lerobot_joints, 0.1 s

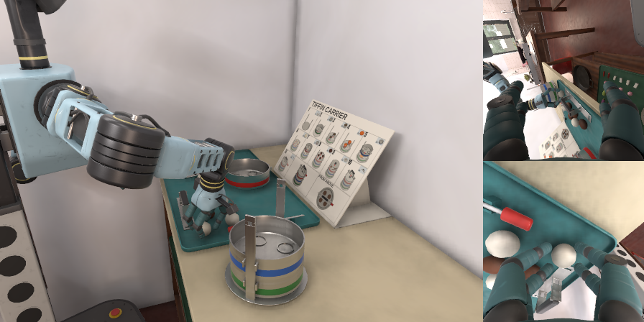R joints 60 94 -84 128 -89 64 20, 314 -312 32, -5 25 -97, -98 -19 0, 32, tips 18 -24 131, 19 24 131, -19 24 131, -19 -24 131. L joints -25 7 -10 141 69 -100 -78, 218 5 107, -20 -88 -42, 27 36 -89, 112, tips 19 66 131, 19 -66 131, -19 -66 131, -19 66 131. Torso joints 639. Base. Camera -61 -971 523, 56 74 -38, 79 -61 -1
{"right_j1.pos": 59.5, "right_j2.pos": 94.1, "right_j3.pos": -83.5, "right_j4.pos": 127.8, "right_j5.pos": -88.5, "right_j6.pos": 64.3, "right_j7.pos": 19.6, "right_grip.pos": 29, "right_thumb_x.pos": 18.3, "right_thumb_y.pos": -24.2, "right_thumb_z.pos": 130.8, "right_index_x.pos": 18.6, "right_index_y.pos": 24.1, "right_index_z.pos": 131.3, "right_middle_x.pos": -18.6, "right_middle_y.pos": 24.3, "right_middle_z.pos": 131.0, "right_ring_x.pos": -18.6, "right_ring_y.pos": -23.8, "right_ring_z.pos": 131.0, "left_j1.pos": -25.2, "left_j2.pos": 6.7, "left_j3.pos": -10.0, "left_j4.pos": 140.7, "left_j5.pos": 69.0, "left_j6.pos": -100.1, "left_j7.pos": -78.1, "left_grip.pos": 100, "left_thumb_x.pos": 18.6, "left_thumb_y.pos": 66.1, "left_thumb_z.pos": 131.0, "left_index_x.pos": 18.6, "left_index_y.pos": -66.1, "left_index_z.pos": 131.0, "left_middle_x.pos": -18.6, "left_middle_y.pos": -66.0, "left_middle_z.pos": 131.1, "left_ring_x.pos": -18.6, "left_ring_y.pos": 66.1, "left_ring_z.pos": 131.0, "t1.pos": 639.3, "forward.pos": 0.0, "left.pos": 0.0, "turn_left.pos": 0.0}

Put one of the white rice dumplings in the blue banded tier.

{"right_j1.pos": 58.9, "right_j2.pos": 93.7, "right_j3.pos": -84.0, "right_j4.pos": 127.5, "right_j5.pos": -89.5, "right_j6.pos": 63.3, "right_j7.pos": 19.8, "right_grip.pos": 29, "right_thumb_x.pos": 18.2, "right_thumb_y.pos": -24.2, "right_thumb_z.pos": 130.8, "right_index_x.pos": 18.6, "right_index_y.pos": 24.1, "right_index_z.pos": 131.2, "right_middle_x.pos": -18.6, "right_middle_y.pos": 24.4, "right_middle_z.pos": 130.9, "right_ring_x.pos": -18.6, "right_ring_y.pos": -23.9, "right_ring_z.pos": 130.9, "left_j1.pos": -25.2, "left_j2.pos": 6.7, "left_j3.pos": -10.0, "left_j4.pos": 140.7, "left_j5.pos": 69.0, "left_j6.pos": -100.1, "left_j7.pos": -78.1, "left_grip.pos": 100, "left_thumb_x.pos": 18.6, "left_thumb_y.pos": 66.1, "left_thumb_z.pos": 131.0, "left_index_x.pos": 18.6, "left_index_y.pos": -66.1, "left_index_z.pos": 131.0, "left_middle_x.pos": -18.6, "left_middle_y.pos": -66.1, "left_middle_z.pos": 131.0, "left_ring_x.pos": -18.6, "left_ring_y.pos": 66.1, "left_ring_z.pos": 131.0, "t1.pos": 639.3, "forward.pos": 0.0, "left.pos": 0.0, "turn_left.pos": 0.0}
